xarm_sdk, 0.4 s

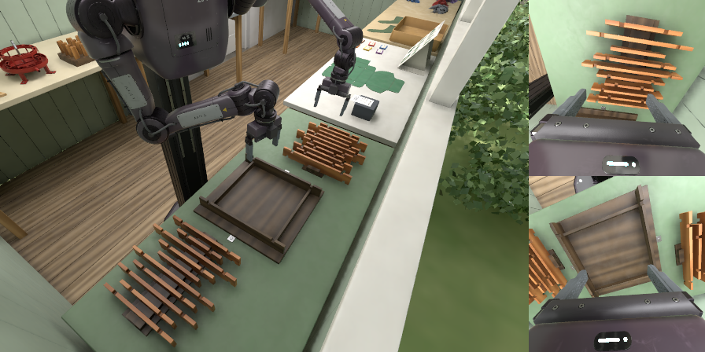R 369 71 241, 0 0 -100, 0 100 0, 110. L 337 500 214, 3 -16 -99, 96 29 -2, 110. Base. Camera 854 -427 850, -47 50 -73, 69 72 5
right.set_servo_cartesian([368.9, 71.3, 240.6, -179.9, -0.1, -180.0])
right.set_gripper_position(850)
left.set_servo_cartesian([336.5, 500.0, 214.0, -178.8, 9.3, 107.2])
left.set_gripper_position(850)
base.move(0.0, 0.0, 0.0)

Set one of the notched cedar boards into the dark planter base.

right.set_servo_cartesian([369.0, 71.3, 240.6, -179.9, -0.1, -180.0])
left.set_servo_cartesian([349.4, 488.3, 173.0, -182.9, 8.0, 74.0])
base.move(0.1, 0.1, 0.0)
